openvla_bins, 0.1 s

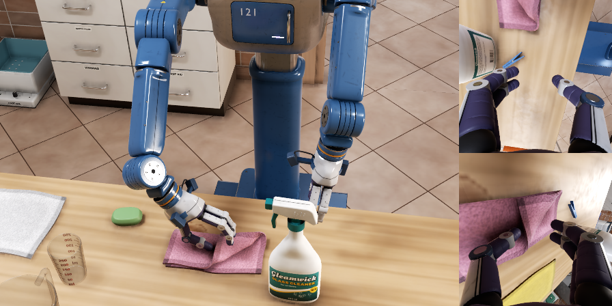R -26 193 1411, 64 65 41, 75 -39 -54, 48, tips 0 -33 145, 12 32 147, -12 31 147. L 179 112 1380, -17 76 62, 12 -61 78, 53, tips 0 36 145, 12 -35 147, -12 -35 146. Camera 1113, -5 -75 -66

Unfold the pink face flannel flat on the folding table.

130 127 126 128 128 128 97 128 127 128 128 128 128 128 128 128 128 128 128 128 128 128 109 128 128 128 128 128 128 128 128 128
